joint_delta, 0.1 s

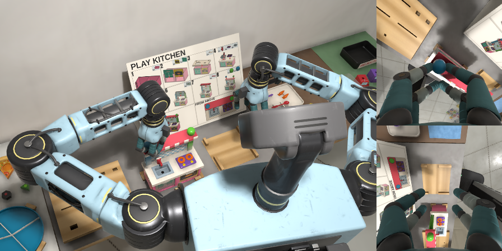R joints 80 38 -73 105 -94 102 48, 453 -124 221, -1 0 -100, -96 -29 1, 51, tips 19 -34 130, 19 34 131, -19 34 131, -19 -34 131. L joints 90 57 -91 126 89 -90 -149, 384 181 185, 0 0 -100, 80 -61 0, 18, tips 18 17 130, 19 -17 130, -19 -6 126, -19 6 126. Torso joints 701. Base. Camera -221 255 1109, 58 -16 -80, -18 -98 7

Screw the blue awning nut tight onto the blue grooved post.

R500500500499500500500501t500500500i500501500m500501500r500499500 L496507502506498500399487t500501500i500499500m500499500r500501500 B500500500
